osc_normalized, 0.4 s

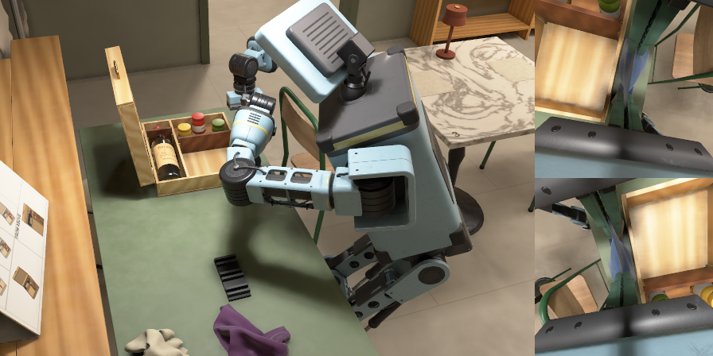R 426 -279 122, -6 14 -99, 92 38 0, 2. L 393 -199 103, 14 -35 -93, -92 -38 0, 3. Base. Camera 252 1329 1192, 5 -78 -62, -100 -9 3

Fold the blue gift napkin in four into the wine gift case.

[0.241, 0.100, -0.100, -0.005, 0.029, -0.009, 0.90, 0.200, 0.080, -0.063, -0.008, 0.026, -0.001, 0.89, 0.000, 0.000, 0.000]
